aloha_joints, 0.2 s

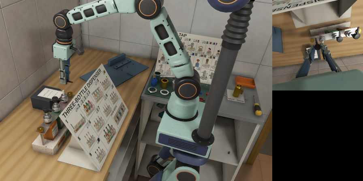R joints -10 26 -4 87 2 62 -3, 574 72 1091, 9 2 -100, -15 99 0, 24. Torso joints 391. Base. Camera -11 902 1722, 23 -79 -57, -95 -32 7
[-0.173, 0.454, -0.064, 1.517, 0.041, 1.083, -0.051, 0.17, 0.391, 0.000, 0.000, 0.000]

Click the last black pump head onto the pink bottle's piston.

[-0.207, 0.459, -0.055, 1.518, 0.034, 1.077, -0.015, 0.10, 0.391, 0.000, 0.000, 0.000]
